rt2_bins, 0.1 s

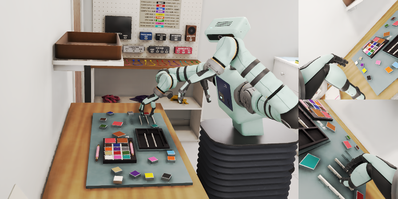R 481 -114 47, 0 0 -100, 100 0 0, 19, tips 13 23 105, 18 55 105, 3 55 106. L 401 400 300, 0 0 -100, -100 0 0, 81, tips 13 10 103, 18 -89 104, 3 -90 105. Base. Camera 712 1385 626, -15 -94 -31, -99 14 5

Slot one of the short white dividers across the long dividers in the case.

0 128 128 127 128 128 128 194 128 128 128 128 128 128 128 128 128 128 128 128 128 128 128 0 128 128 128 128 128 128 128 128 128 128 128 128
